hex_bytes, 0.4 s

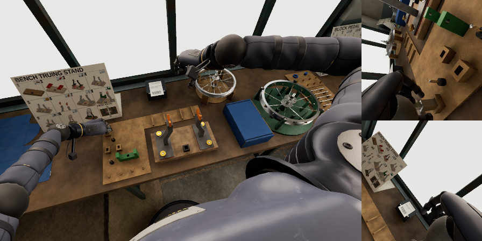R 10 396 440, -15 98 16, -65 -21 73, 35, tips 15 12 125, 15 81 125, 6 43 74, -10 40 66, -21 39 60. L -391 718 406, -12 86 49, -97 0 -25, 20, tips 15 -23 125, 15 -71 126, 6 -44 74, -10 -40 66, -22 -39 60. Base. Head -27 57. Camera 774, 0 84 55, 100 0 0

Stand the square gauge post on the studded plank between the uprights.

800800800800800800A33800800800800800800800800800800800800800800800800800800800800800EE780A78D801810883802800800800800800800800800800800800800800800
